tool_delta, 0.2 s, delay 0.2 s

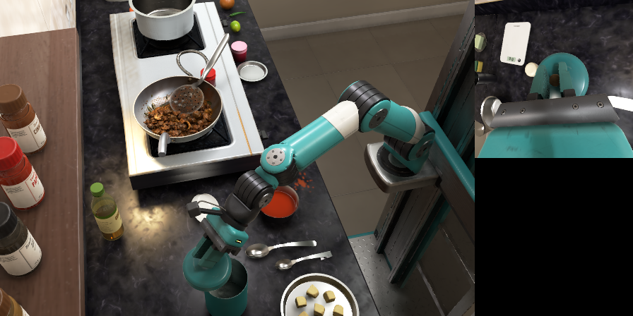R -74 955 508, -58 64 -51, -52 19 83, 19. Camera 2004, 0 77 64, 100 0 0

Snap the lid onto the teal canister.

R461482491499499501482
